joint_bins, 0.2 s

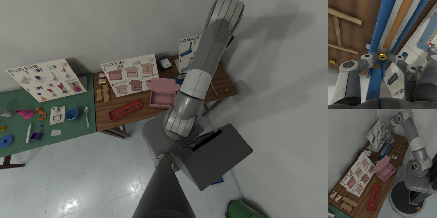R joints 54 50 2 95 -28 30 -46, 408 -519 103, 0 -21 -98, 100 4 -1, 25, tips 0 -25 176, 30 117 163, 0 23 178, -30 114 166. Torso joints 890. Camera -12 128 913, 31 -19 -93, -51 -86 0

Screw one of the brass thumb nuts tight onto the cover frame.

152 127 152 133 115 122 73 10 128 135 126 128 118 136 128 117 124 128 122 133 128
